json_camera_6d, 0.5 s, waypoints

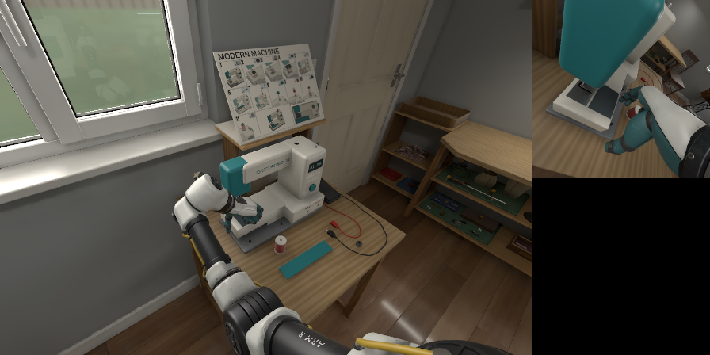R -76 146 770, -3 78 63, 83 -33 45, 85, tips 15 -3 124, 24 96 126, 6 97 125, -10 40 66, -21 39 59. Base. Head -33 34. Camera 1415, 4 -79 -61
{"arm": {"position": [-0.076, 0.146, 0.770], "rotation": [-0.557, -0.533, 0.637, 0.830, -0.329, 0.450], "gripper": 0.085, "thumb": [0.015, -0.003, 0.124], "index": [0.024, 0.096, 0.126], "middle": [0.006, 0.097, 0.125], "ring": [-0.010, 0.040, 0.066], "little": [-0.021, 0.039, 0.059]}, "base": [0.000, 0.000, 0.000], "head": [-0.574, 0.593]}

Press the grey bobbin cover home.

{"arm": {"position": [-0.096, 0.138, 0.782], "rotation": [-0.556, -0.531, 0.639, 0.831, -0.328, 0.449], "gripper": 0.085, "thumb": [0.015, -0.004, 0.124], "index": [0.024, 0.096, 0.126], "middle": [0.006, 0.096, 0.125], "ring": [-0.010, 0.040, 0.066], "little": [-0.021, 0.039, 0.059]}, "base": [0.000, 0.000, 0.000], "head": [-0.572, 0.593]}
